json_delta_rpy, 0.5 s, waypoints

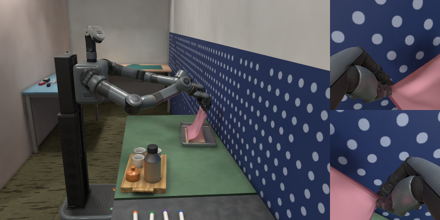R 776 -145 239, 25 -1 -97, 96 -6 25, 0, tips 17 37 124, 24 51 125, 6 46 124, -14 43 56. L 790 86 238, 26 -2 -97, -96 7 -26, 0, tips 15 -41 124, 24 -52 125, 6 -51 125, -14 -43 56. Base. Camera 428 -1707 736, 5 95 -31, 100 -5 2

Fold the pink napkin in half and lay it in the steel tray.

{"right": {"position": {"x": 41.5, "y": -3.5, "z": -61.3}, "rotation": {"roll": -1.0, "pitch": -12.5, "yaw": -0.4}, "thumb": {"thumb_x": 0.7, "thumb_y": 12.7, "thumb_z": -4.6}, "index": {"index_x": -1.0, "index_y": -7.1, "index_z": -2.2}, "middle": {"middle_x": 0.0, "middle_y": -4.3, "middle_z": -2.9}, "ring": {"ring_x": 0.1, "ring_y": -0.3, "ring_z": 0.2}}, "left": {"position": {"x": 41.9, "y": -2.2, "z": -61.6}, "rotation": {"roll": -0.8, "pitch": -12.2, "yaw": 0.5}, "thumb": {"thumb_x": 3.5, "thumb_y": -12.2, "thumb_z": -4.3}, "index": {"index_x": -1.1, "index_y": 8.3, "index_z": -2.5}, "middle": {"middle_x": 0.0, "middle_y": 4.2, "middle_z": -1.7}, "ring": {"ring_x": 0.1, "ring_y": 0.3, "ring_z": 0.2}}}
